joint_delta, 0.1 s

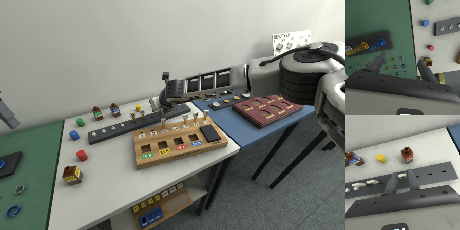R joints 99 8 -119 75 -118 36 66, 625 34 883, 64 29 -71, 42 -91 1, 27. L joints 133 75 -122 95 -79 99 17, 402 438 1002, 0 0 -100, 0 -100 0, 85. Torso joints 355. Base. Camera 126 -3 1240, 78 -3 -63, -4 -100 0

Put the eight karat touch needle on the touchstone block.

B500500500
